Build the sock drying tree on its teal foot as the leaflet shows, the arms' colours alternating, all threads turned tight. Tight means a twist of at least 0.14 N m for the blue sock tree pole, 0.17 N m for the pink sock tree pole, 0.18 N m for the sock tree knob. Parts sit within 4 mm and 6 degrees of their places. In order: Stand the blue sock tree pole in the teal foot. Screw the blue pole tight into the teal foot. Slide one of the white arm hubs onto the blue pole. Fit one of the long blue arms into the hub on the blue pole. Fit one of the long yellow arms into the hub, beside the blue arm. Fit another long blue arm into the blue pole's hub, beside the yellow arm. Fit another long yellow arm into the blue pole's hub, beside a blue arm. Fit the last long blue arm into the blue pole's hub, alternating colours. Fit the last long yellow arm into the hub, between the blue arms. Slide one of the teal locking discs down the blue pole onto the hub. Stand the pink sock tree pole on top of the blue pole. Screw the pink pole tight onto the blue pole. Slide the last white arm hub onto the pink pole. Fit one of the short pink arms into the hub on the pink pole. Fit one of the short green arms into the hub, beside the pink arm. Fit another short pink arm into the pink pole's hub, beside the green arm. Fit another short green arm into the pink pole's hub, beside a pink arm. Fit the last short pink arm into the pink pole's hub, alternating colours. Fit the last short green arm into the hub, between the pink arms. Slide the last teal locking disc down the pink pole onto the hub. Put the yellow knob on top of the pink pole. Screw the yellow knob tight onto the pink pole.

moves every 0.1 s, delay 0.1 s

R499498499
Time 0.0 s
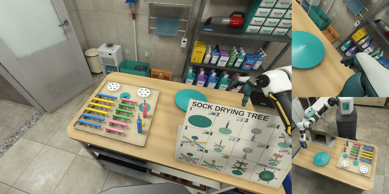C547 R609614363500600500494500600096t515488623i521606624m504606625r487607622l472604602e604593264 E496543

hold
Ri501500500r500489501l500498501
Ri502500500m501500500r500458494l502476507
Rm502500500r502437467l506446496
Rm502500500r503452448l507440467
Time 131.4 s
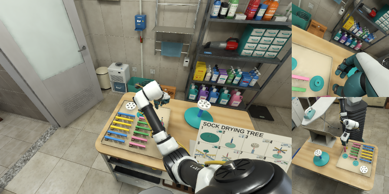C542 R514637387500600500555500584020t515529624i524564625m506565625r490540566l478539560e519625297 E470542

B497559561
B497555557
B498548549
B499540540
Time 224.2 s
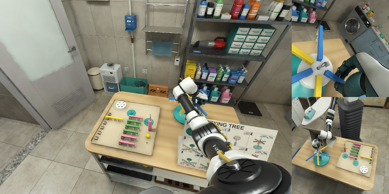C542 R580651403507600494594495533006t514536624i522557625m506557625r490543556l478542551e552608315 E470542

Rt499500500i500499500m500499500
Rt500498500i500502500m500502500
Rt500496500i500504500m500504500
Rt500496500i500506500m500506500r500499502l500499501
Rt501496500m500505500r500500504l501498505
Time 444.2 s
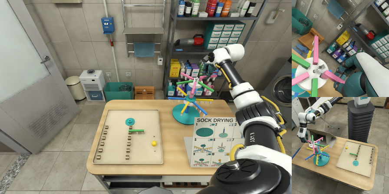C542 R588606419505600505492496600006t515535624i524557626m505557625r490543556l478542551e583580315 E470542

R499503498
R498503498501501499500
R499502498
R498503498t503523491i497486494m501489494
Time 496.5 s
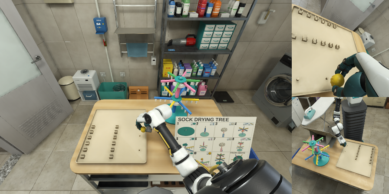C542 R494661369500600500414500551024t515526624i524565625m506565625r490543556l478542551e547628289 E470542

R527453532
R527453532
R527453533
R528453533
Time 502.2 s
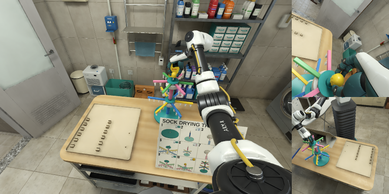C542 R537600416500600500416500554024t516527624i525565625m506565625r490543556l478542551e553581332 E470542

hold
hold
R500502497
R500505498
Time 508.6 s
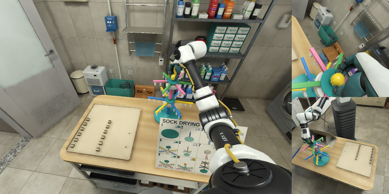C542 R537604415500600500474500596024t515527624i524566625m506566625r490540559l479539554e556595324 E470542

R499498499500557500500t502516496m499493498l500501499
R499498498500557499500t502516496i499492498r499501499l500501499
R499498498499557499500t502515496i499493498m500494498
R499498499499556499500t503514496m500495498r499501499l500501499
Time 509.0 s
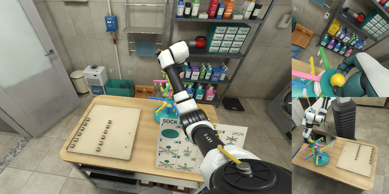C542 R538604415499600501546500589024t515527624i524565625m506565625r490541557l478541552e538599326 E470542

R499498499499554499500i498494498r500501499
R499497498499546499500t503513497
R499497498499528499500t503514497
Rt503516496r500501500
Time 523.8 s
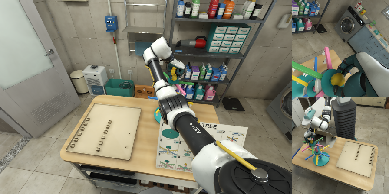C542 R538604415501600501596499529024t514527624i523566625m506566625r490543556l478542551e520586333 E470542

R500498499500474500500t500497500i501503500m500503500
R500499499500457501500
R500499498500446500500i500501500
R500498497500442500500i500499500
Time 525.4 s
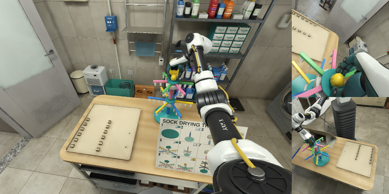C542 R537605415500600500408500540032t514523625i524570625m506570625r490540564l478540557e552580333 E470542

R500497497r500500502
hold
Rl500500501
Rl500499501
Rt501506500i500496500m500496500
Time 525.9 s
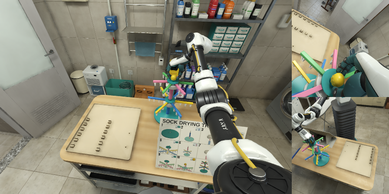C542 R537604415500600500408500540033t514523625i523571625m506570625r490540566l479540559e552579333 E470542

R499498498
Rt500506500i500496500m500496500
R498498498500501500500t500502499i500499500m500499500
R498498498500504500500t501511497i500496499m500496499r500500499l501500499
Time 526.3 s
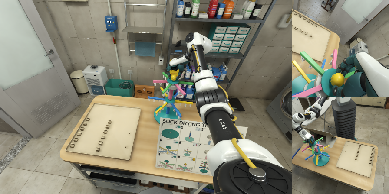C542 R537604415500600500408500540027t515526625i523568625m506567625r490540566l478539559e552579333 E470542

R498498498500512500500t502520494i499492498m500492497r500500497l501500497
R499498498501521500500t503525492i499491497m500491496
R499498498501534500500t503523493r500500497l501500497
R499498498500544500500i499492498m499491497r500500497
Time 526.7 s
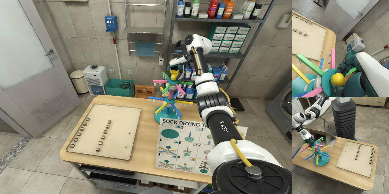C542 R537605415500600500415500552024t514527624i524566625m507566625r490540564l479539557e554583331 E470542

R499498498500551500500r500500497l501501498
R498498499500555500500r500500497l500500498
R498498499501557500500t503521494r500500497l500500498
R498498499500558499500t503520494i499492498m500491497l500500498
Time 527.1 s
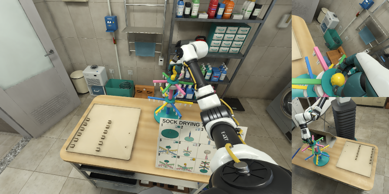C542 R537605415500600500462500593023t514528624i524566625m506566625r490540560l479539554e557594324 E470542

R499498499500557499500t503519494i499493498m500492497r500501498l500501498
R499498499499556499500t503518495
R499498499500557499500l500501499
R499498499499557499500t503517495i499494498m500493497r499501499l500501499
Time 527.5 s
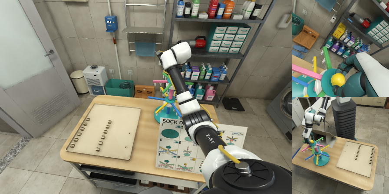C542 R537605415499600500545500589024t514528624i524566625m506566625r491541557l479540552e535599327 E470542

R499498499499556499500
R499498499499553499500
R499497498500538498500t504518495r500502499l500501500
R499497498500520499500
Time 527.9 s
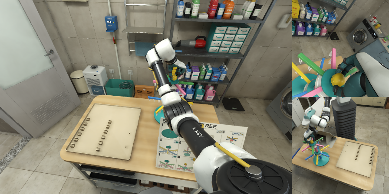C542 R538605416499600500589501545024t514527624i524566625m507566625r490541557l478541551e523590331 E470542

Rt505519494i499493498m499491497
hold
hold
R499497499499497500500t502512497i499495499m500494498
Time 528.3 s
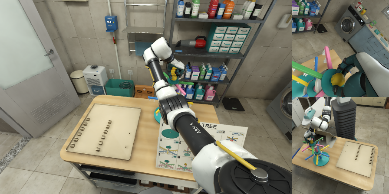C542 R537605415500600501596500529023t515528624i524566625m506566625r490543556l478542551e520586333 E470542

R499497499499491500500t500503500i500499500m500499500
R500498499500475500500t499498500i500501500m500502500
R500498499500459500500t499497500i500503500m500503500
R501498498500447500500
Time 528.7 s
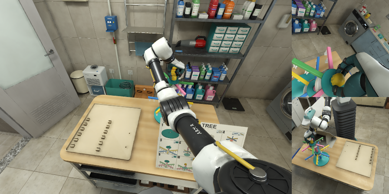C542 R537605416500600500591500541026t515526625i524567625m506568625r490543556l478542551e522589332 E470542

R501498497500442500500i500501500
R500498497500439500500i500499500
R499498498500439500500
R499498498500440501500
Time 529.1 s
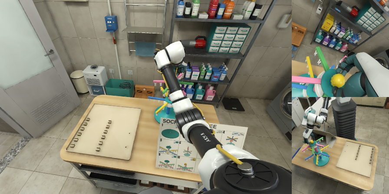C542 R538605415500600500540500592030t514524624i524569625m506570625r490543556l478542551e539599326 E470542

R499498498500440501500
R500497498500441501500t500499500r500499501l500500501
R500497499500444501500t501499500i500501500r500497503l501498503
R500497499500447502500r500497503
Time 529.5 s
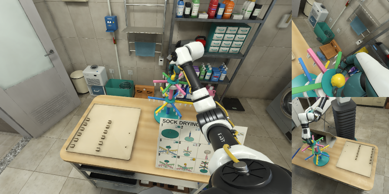C542 R537605415501600500463501593030t514524624i524568625m506570625r490543556l478542551e557594324 E470542

R500498499500452502500i500501500r500498503l500499502
R500498498500456501500i500501500m500501500r500500505l500500502
R498498498500470501500r500501504
R498497497500485500500r500500502l500500502
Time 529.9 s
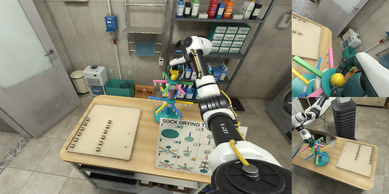C542 R537605416500600500414500551032t515523624i524569625m506570625r490540561l478540554e554583331 E470542

Rr500500502
Rr500500502l500500502
hold
Rr500500501l500500502
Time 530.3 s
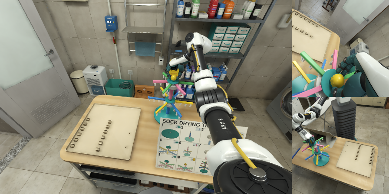C542 R537604415500600500408500539033t515523625i524570625m506571625r490540564l478540557e551579333 E470542

Rt500506500i500497500m500496500r500500501l501499502
R500498498500501500500l501499502
Rt500501500i500497501m500496501
R500498498501502500500i500497500m500497500
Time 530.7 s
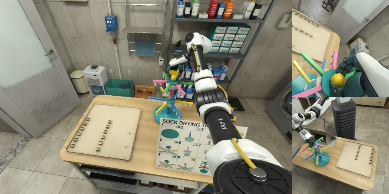C542 R537604415500600500408500539028t515525625i524568625m506568625r490540566l479539559e551579333 E470542

R500498498500507500500t500507498i500499499m500498499
R500498498500515500500t501518495i499496498m500495497r500500498l500500498
R500499498500527500500t502525492i499492497m500491496r500500497
R500498498501539500500t503525492i498490497m500489495r500500497l501500497
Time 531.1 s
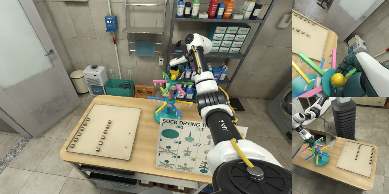C542 R538605415500600500414500551024t515527624i524566625m506566625r490540565l479539558e556584330 E470542

R499498498501548500500t503525492i498489498r500500497
R499498498500553500500m499488496r500500497l501501497
R498498499500555500500t503523492m499489496r500500497
R499498499500557500500t502521493i499491497m499490496r500500497l500500498
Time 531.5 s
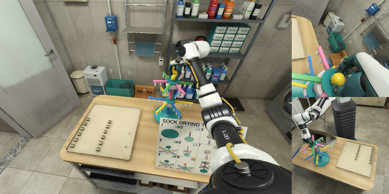C542 R537605415500600500453500588023t515528624i524566625m506566625r490540562l479539556e559593324 E470542

R499498499500557500500t502519494i499492497m500491496r500501497l500500498
R499498499500558500500t502518495i499493498m500492497l500500498
R499498500500557499500t502517495r500501498l500501498
R500498499499557499500i499494498
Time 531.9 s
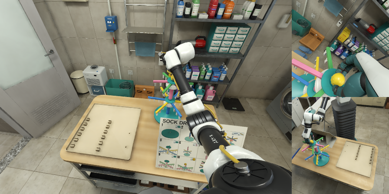C542 R538605415499600501526500597023t515528624i524566625m506566625r491541558l479540553e544600325 E470542

R500498499499556499500m500493497r499501499l500501499
R500498499499554499500t502517495l500501499
R500498499499549499500
R500498498499532499500t503519495m500492497r500502499
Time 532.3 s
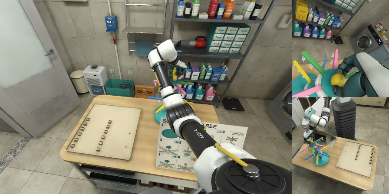C542 R538605416499600501584500554024t514527624i524566624m506566625r490541557l478541551e525593330 E470542

hold
hold
hold
hold
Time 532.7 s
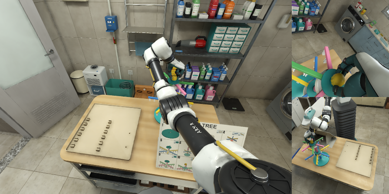C542 R538605415500600500596500529024t514527624i524566624m506566625r490543556l478542551e520586333 E470542

R500498498500497500500t502511497i499496499m500495498
R500498499500491500500t500501500i500499500m500499500
R500498499499475500500t500498500i500502500m500502500
R500498499499458500500t500497500i500503500m500503500
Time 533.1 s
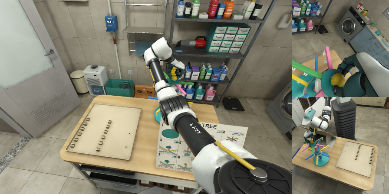C542 R538605415500600501595500532025t515526624i524566625m506566625r490543556l478542551e521588332 E470542

R501499498499447500500
R500498497500442500500i500499500
R500498497500439500500i500499500
R499498498500439500500t499501500
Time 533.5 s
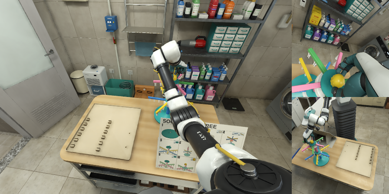C542 R538605416500600500558500582031t515523624i524568625m506569625r490543556l478542551e534598327 E470542

R499498498500438500500
R498498498500439501500t500499500r500499502l500499501
R498498498499441501500i500501500m500501500r500498504l500499504
R499498498499443502500t501499500i500501500r500498504
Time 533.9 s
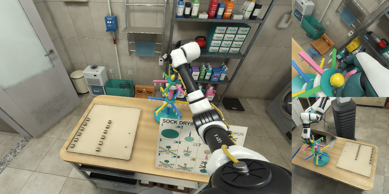C542 R538605416502600500481500598030t514524624i524568625m506569625r490543556l478541551e554597324 E470542

R499497499500447502500r500500502l501499502
R500497499500452502500i500501501r500499504l501499503
R499497498500457501500r500499504l501499503
R498497498500469501500l500500502
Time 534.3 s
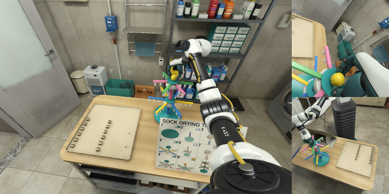C542 R538605416501600500418501557032t515523624i524570625m506570625r490541562l479539556e554583331 E470542

R498497497l500500501
Ri500501500r500500501l500500502
Rr500500502
R501498497500500500500
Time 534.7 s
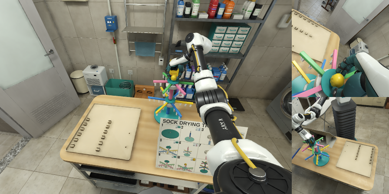C542 R537605415500600500408500539033t515523624i524570626m506570625r490540564l478539558e552579333 E470542

R500498498
hold
hold
hold
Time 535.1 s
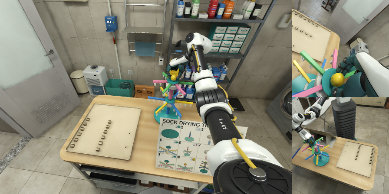C542 R537605415500600500408500539033t515523624i524571626m506570625r490540566l478539559e551579333 E470542

R499498497t500504500i500495500m500497501
Rt500506500i500494500m500496501
R499498498500502500500i500495500m500495500
R499498498500504500500t500504499i500498499m500498499
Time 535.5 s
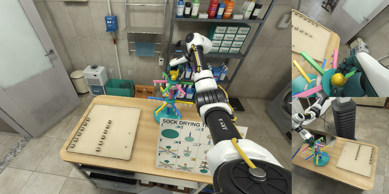C542 R537605415500600500408500540026t515525625i524566626m506567626r490540566l478539559e551579333 E470542

R499498498501511500500t501511497i499494498m500496498r500500498l500500499
R499498498501519500500t502518495i499491498m499493497r500500497l501500497
R500498498500533500500i499492498r500500497
R500498498500544500500t503519495i498491498m500492497r500500497l501501497
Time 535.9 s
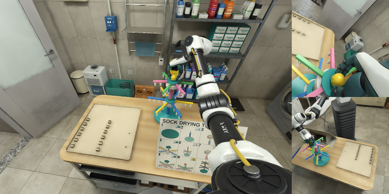C542 R537605415500600500417500555024t514527624i524565625m506566625r490540563l479539557e555583331 E470542

R499498498500552500500t503518495r500500497
R499498498501554500500r500500497l500500498
R498498499500557500500t502516496r500500497l500500498
R499498499500557500500t502515496i499492498m499493498l500500498
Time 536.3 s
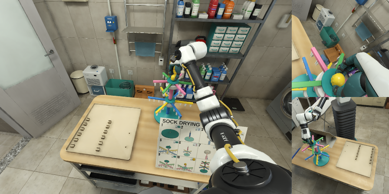C542 R537605415500600500470500595023t514527624i524565626m507566625r490540560l479540554e558594324 E470542

R499498499500557500500t502514496r500501498l500501498
R499498499500557499500t503513497i499493498m500494498l500501498
R499498498499557499500m500495498r500501498
R499498498499557499500t502512497i499494498r499501499l500501499
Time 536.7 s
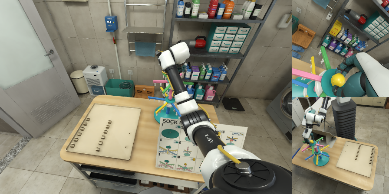C542 R538605416499600501543500590024t514527624i524565626m506566625r490541557l478541552e541600325 E470542

R499498498499556499500r499501499
R499497498499554499500r500502499
R499497498499540499500
R499497498500521499500t503513497
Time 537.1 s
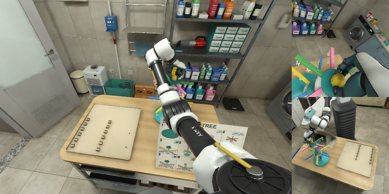C542 R538605415500600500594500534024t514527624i524565625m506566625r490543556l478542551e521588332 E470542

hold
hold
hold
R499497498
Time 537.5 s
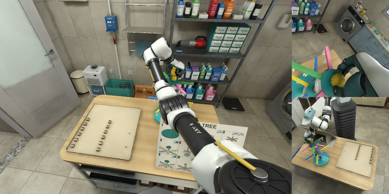C542 R538605415500600501596500529024t514527624i524565625m506566625r490543556l478542551e520586333 E470542

hold
hold
R499496498
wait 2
Rt504513496i499493498
Rt503511498i499494499m500495499
R500496498500498500500t501505499i499498499m500498499
R500496498500494500500t500499500i500501500m500501500
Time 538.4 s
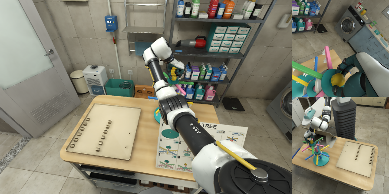C542 R537605415500600500596500529024t515527624i524565626m506566625r490543556l478542551e519586333 E470542

R500497499500479500500t500497500i500503500m500503500
R500498499500462500500t499496500i500503500m500504500
R500499498500449500500
R501498498500443500500t500499500i500502500m500501500r500499501l500499501
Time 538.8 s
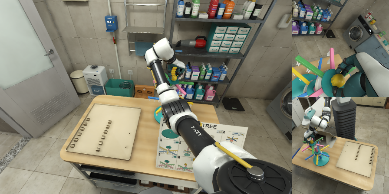C542 R538604415500600500585500552030t514524624i524568626m506570626r490543556l478542551e524592330 E470542

R500498498500441500500r500499502
R500498498500440500500r500498506l501498505
R499499498500439501500r500499504l501499504
R499498498500440501500
